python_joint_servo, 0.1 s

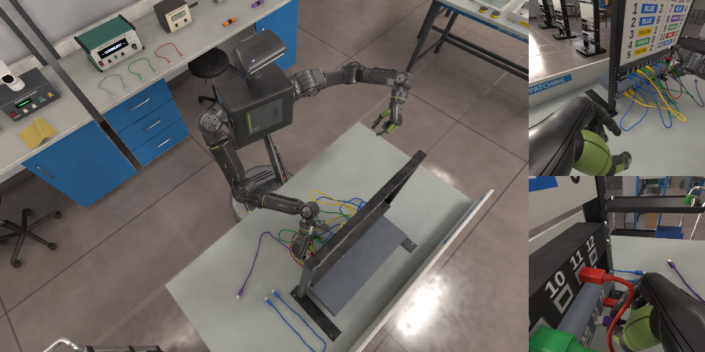R joints 47 -1 -43 67 -20 -89 126, 660 -90 107, 61 14 -78, 22 -98 0, 2, tips 12 34 124, 16 57 126, 6 45 63, -10 43 56, -22 42 51. L joints -27 65 55 103 114 -86 6, 332 422 284, -11 -63 -77, -99 17 1, 14, tips 15 -26 124, 15 -67 126, 7 -44 74, -10 -40 66, -21 -39 60. Torso joints 447. Base. Camera 859 -320 1322, -47 18 -87, 45 89 -6
right.servo_j([0.812, -0.020, -0.746, 1.172, -0.355, -1.559, 2.194])
right.gripper.move(0.002)
right.move_thumb(0.012, 0.034, 0.124)
right.move_index(0.016, 0.057, 0.126)
right.move_middle(0.006, 0.045, 0.063)
right.move_ring(-0.010, 0.043, 0.056)
right.move_little(-0.022, 0.042, 0.051)
left.servo_j([-0.465, 1.132, 0.952, 1.800, 1.986, -1.505, 0.097])
left.gripper.move(0.014)
left.move_thumb(0.015, -0.026, 0.124)
left.move_index(0.015, -0.067, 0.126)
left.move_middle(0.007, -0.044, 0.074)
left.move_ring(-0.010, -0.040, 0.066)
left.move_little(-0.021, -0.039, 0.060)
torso.move(0.447)
base.move(0.000, 0.000, 0.000)

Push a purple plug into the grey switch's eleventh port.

right.servo_j([0.803, -0.014, -0.747, 1.191, -0.357, -1.565, 2.194])
right.gripper.move(0.000)
right.move_thumb(0.018, 0.051, 0.118)
right.move_index(0.019, 0.038, 0.118)
left.servo_j([-0.465, 1.132, 0.953, 1.801, 1.986, -1.505, 0.097])
left.move_middle(0.007, -0.044, 0.075)
left.move_ring(-0.010, -0.040, 0.065)
